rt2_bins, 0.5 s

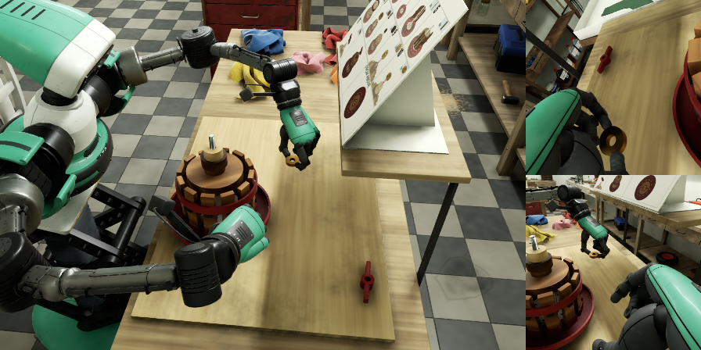R 537 -330 241, -31 53 -79, 68 70 20, 32, tips 15 14 124, 15 79 126, 6 44 74, -10 41 66, -21 39 60. L 634 -5 130, -5 -3 -100, -61 79 1, 17, tips 17 -24 106, 17 -69 107, 6 -45 65, -10 -41 58, -22 -41 52. Base. Camera 658 -841 826, -9 75 -66, 99 11 -1

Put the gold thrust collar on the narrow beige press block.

0 128 128 128 128 128 128 169 128 128 128 128 128 128 128 128 128 128 128 128 128 128 128 75 98 195 127 127 97 249 128 128 128 128 128 128 128 128 128 128 128 128 128 128 128 128 128 128
